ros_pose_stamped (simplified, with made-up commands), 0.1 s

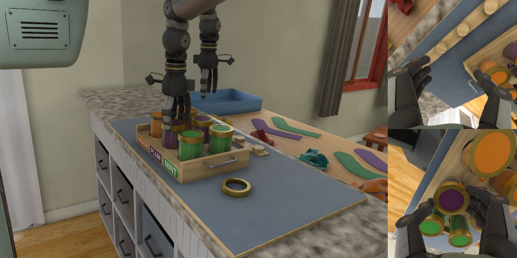R 392 -13 124, 0 1 -100, 79 61 0, 66, tips 0 -44 145, 23 34 146, 0 40 146, -23 31 146. L 620 148 164, 0 0 -100, -72 -70 0, 86, tips 0 53 145, 23 -51 146, 0 -51 147, -23 -51 146. Camera -21 -736 399, 52 78 -34, 84 -54 4
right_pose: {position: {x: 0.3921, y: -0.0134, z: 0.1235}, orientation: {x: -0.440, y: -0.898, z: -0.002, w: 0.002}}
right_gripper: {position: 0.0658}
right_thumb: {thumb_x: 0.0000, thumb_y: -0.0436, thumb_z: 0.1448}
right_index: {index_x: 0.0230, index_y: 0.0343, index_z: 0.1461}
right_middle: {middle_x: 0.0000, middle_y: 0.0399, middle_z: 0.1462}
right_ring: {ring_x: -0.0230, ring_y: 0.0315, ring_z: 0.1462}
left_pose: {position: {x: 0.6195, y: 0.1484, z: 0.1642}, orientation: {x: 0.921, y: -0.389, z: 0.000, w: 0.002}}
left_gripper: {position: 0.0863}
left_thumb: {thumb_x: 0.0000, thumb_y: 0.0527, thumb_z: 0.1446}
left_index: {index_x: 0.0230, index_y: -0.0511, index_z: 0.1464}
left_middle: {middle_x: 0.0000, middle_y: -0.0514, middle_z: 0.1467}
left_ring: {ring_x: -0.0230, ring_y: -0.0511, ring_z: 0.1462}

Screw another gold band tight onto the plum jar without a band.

right_pose: {position: {x: 0.3923, y: -0.0129, z: 0.1228}, orientation: {x: -0.440, y: -0.898, z: 0.000, w: 0.002}}
right_gripper: {position: 0.0527}
right_thumb: {thumb_x: 0.0000, thumb_y: -0.0446, thumb_z: 0.1447}
right_index: {index_x: 0.0230, index_y: 0.0343, index_z: 0.1471}
right_middle: {middle_x: 0.0000, middle_y: 0.0399, middle_z: 0.1472}
right_ring: {ring_x: -0.0230, ring_y: 0.0315, ring_z: 0.1472}
left_pose: {position: {x: 0.6199, y: 0.1486, z: 0.1639}, orientation: {x: 0.921, y: -0.389, z: 0.000, w: 0.003}}
left_gripper: {position: 0.0869}
left_thumb: {thumb_x: 0.0000, thumb_y: 0.0535, thumb_z: 0.1445}
left_index: {index_x: 0.0230, index_y: -0.0507, index_z: 0.1464}
left_middle: {middle_x: 0.0000, middle_y: -0.0510, middle_z: 0.1467}
left_ring: {ring_x: -0.0230, ring_y: -0.0514, ring_z: 0.1464}
